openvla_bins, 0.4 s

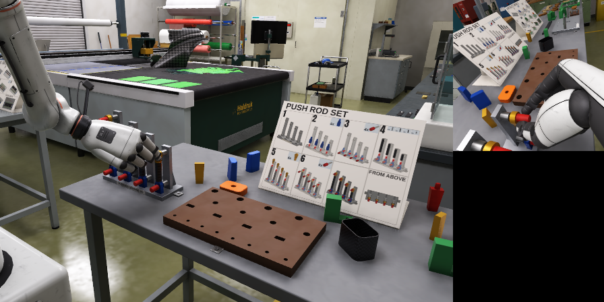R -213 13 989, 40 40 83, 84 19 -50, 5, tips 21 47 177, 23 82 179, 9 64 89, -15 61 79, -31 60 72. Base. Camera 462, 2 -94 -33

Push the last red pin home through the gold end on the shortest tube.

127 127 125 128 128 128 25 128 123 128 127 134 128 128 127 131 128 126 130 128 127 130 128 128 128
